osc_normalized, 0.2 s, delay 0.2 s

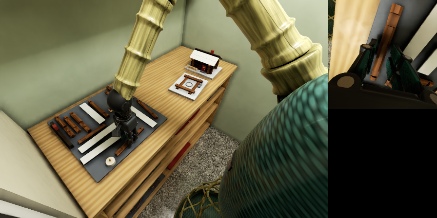R 596 5 52, 0 0 -100, 100 -7 0, 30. Base. Camera 285 261 639, 33 -61 -73, -87 -50 3

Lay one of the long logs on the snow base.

[-0.002, 0.003, -0.050, 0.000, 0.000, 0.000, 0.46, 0.000, 0.000, 0.000]
